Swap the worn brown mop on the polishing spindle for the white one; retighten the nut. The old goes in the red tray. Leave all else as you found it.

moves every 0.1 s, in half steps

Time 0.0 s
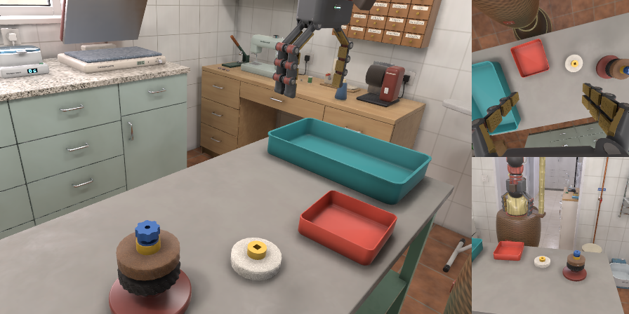C525 R537542414500600501417500444132e623436366

R503496500500500500460
R493500493500510500460
R478508479500526500460
R457516464500536500500
R437524451500538500460
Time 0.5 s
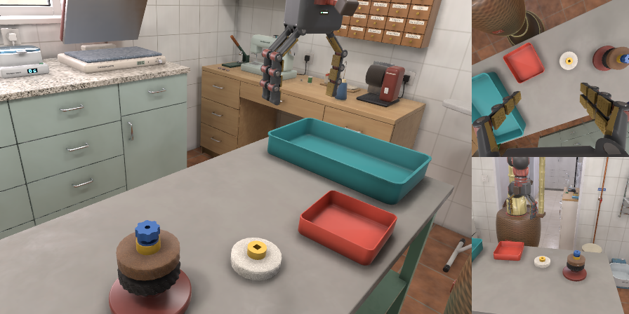C525 R530545409500600501408501461121e619437366

R426528442499536502460
R421530439499536502460
R419530438500538503460
R419530435500538503465
R419530435499538502500
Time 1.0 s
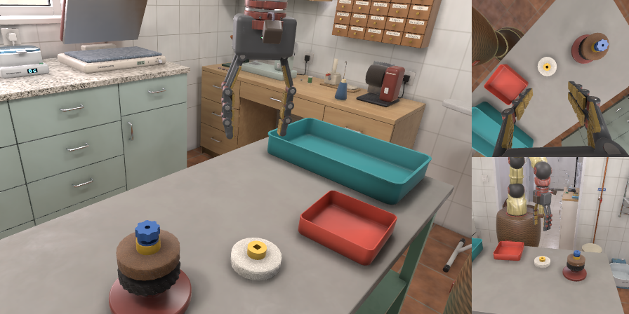C525 R507554392501600501400501496076e602444365

R417530437499538502500
R416530438499538502500
R417530437500538503500
R417530437500538503500
R417530437499538502500
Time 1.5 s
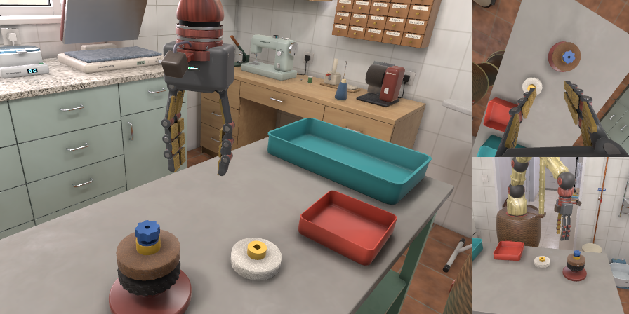C525 R483564375501600501405501531064e582455361

R421530439498538503500
R427528444499538504500
R442520454500538503500
R460512467499536502500
R478506482499528502500
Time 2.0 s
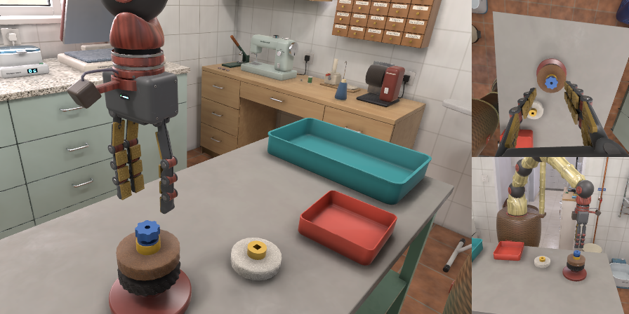C525 R467570363501600500421501561064e567467357

hold
hold
hold
hold
hold
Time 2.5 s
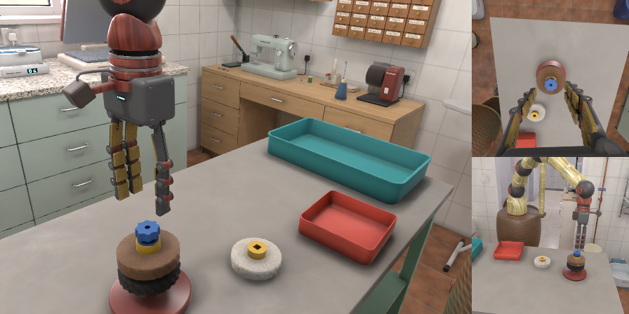C525 R466571363500600500423500564064e567468356

R503496500
R506492499
hold
hold
hold
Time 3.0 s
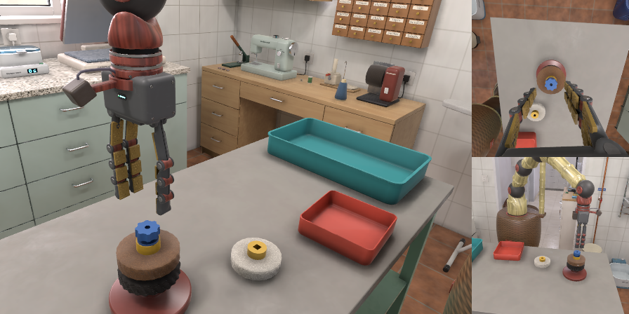C525 R467570363500600500423500564064e567468356

R503498500500502500500
R503506500500516500500
R503516502502528501500
R505528503502534501500
R504534501500534500500
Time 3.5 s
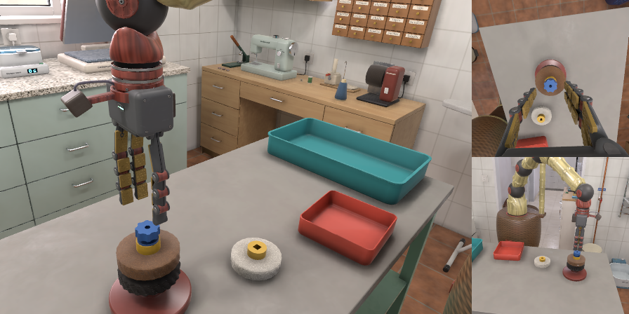C525 R467575363500600501438500578064e566469357

R503540500500530500500
R503540500500524500500
R503536500
R504526501499504502500
R504512501
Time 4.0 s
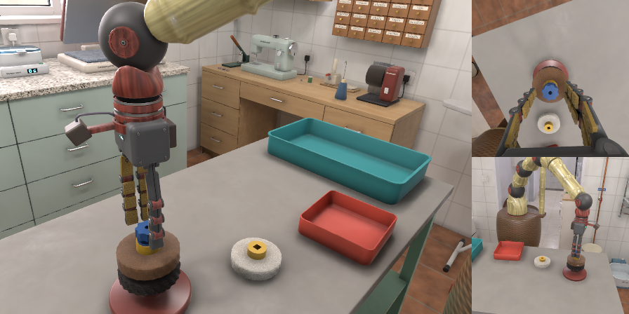C525 R467585363500600500450500586064e563473357

hold
hold
hold
R503496500502500501460
R503496500502500501460
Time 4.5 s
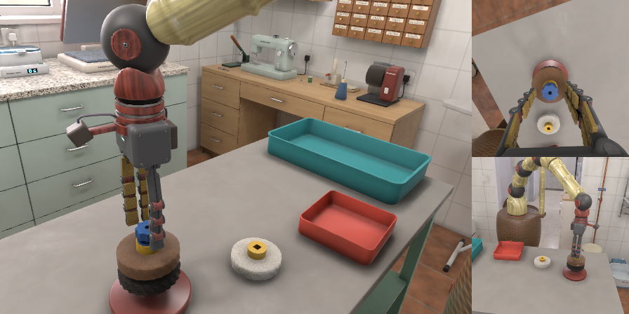C525 R467585364500600500450500586064e563473357

R504494498500500500460
hold
R503496500500500500460
R503498500500500500460
R503496500500500500460
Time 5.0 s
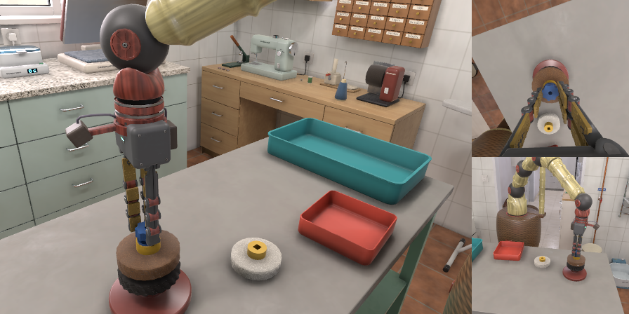C525 R467585363500600500450500586031e563473357

R503494500500500500466
hold
hold
R503496500500496500500
R503498500500484500500
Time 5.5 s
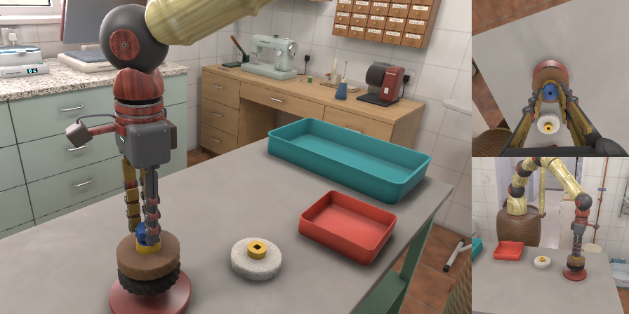C525 R467585363500600500448500585031e563473357

R503500500500468500500
R503500500499448502500
R503500500499430502500
R503500500499414502500
R503500500499402502500
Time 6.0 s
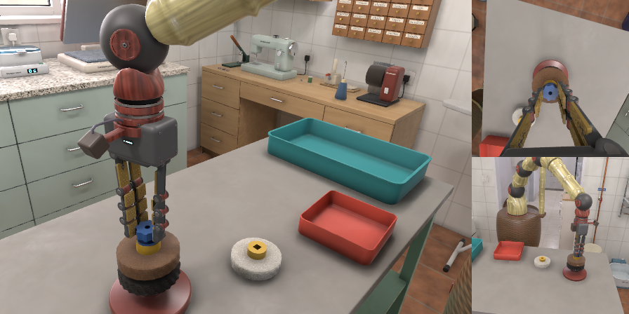C525 R466585363500600500408500540031e563473357

R503500500499396502500
R503500500499394502500
R504500498499394502500
R504500498499396502500
R504500498497396500500
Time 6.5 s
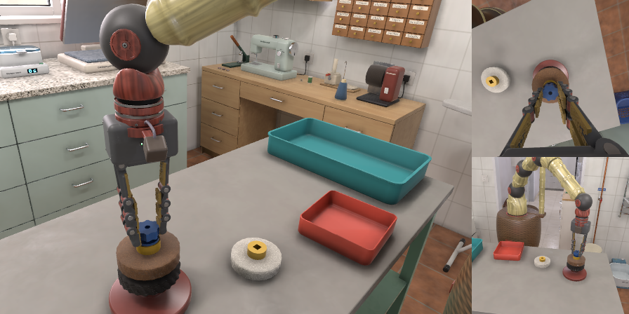C525 R466585363500600501415500447031e563473357

R504500498497396500500
R504500498497394500500
R504500498497394500500
R504500498497396500500
R504500498497396500500
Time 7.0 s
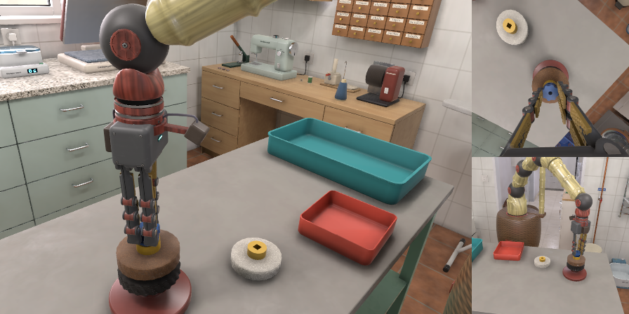C525 R466585363500600501495501400031e563473357

R504500498497394500500
R504500498496394499500
R504500498496396499500
R506500499497396498500
R506498499498394499500
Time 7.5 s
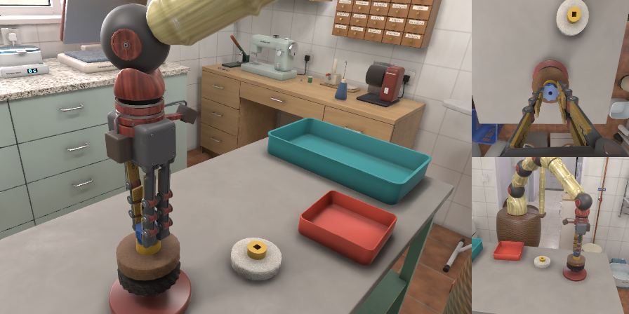C525 R466585363499600501580501440031e563473357

R506498499498394499500
R506498499498396499500
R506498499498396499500
R506498499498396499500
R504498501498396499500
